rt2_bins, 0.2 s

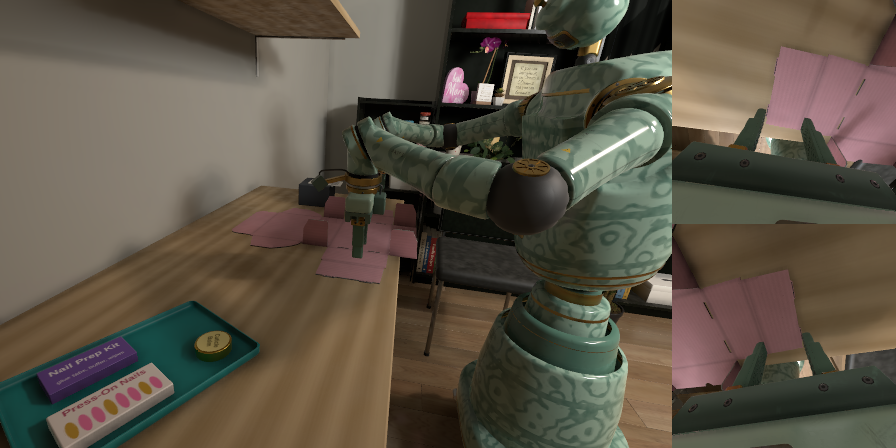R 534 -237 833, -1 9 -100, 0 -100 -9, 50. L 536 248 833, -2 -9 -100, 0 -100 9, 50. Base. Camera 465 902 1109, 18 -93 -34, -98 -20 5

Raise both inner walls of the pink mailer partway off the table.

0 132 120 100 127 128 128 138 131 136 100 129 128 128 138 128 128 128
